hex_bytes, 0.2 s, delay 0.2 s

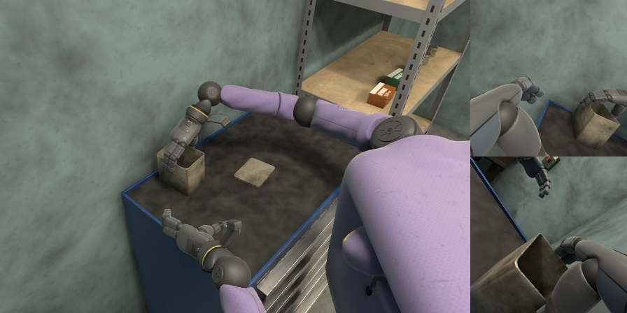R -135 693 804, -28 96 -8, -49 -21 -85, 83, tips 17 -8 105, 26 93 105, 7 93 105. L -67 663 557, 9 41 91, 99 3 -12, 83, tips 17 28 93, 26 -109 95, 7 -109 95. Camera 783, 2 65 76, 100 -3 0

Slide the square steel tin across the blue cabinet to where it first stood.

7EB7F18137EE8077B7246800800800800800800800800800800800800800800800000800800800800800800800800800
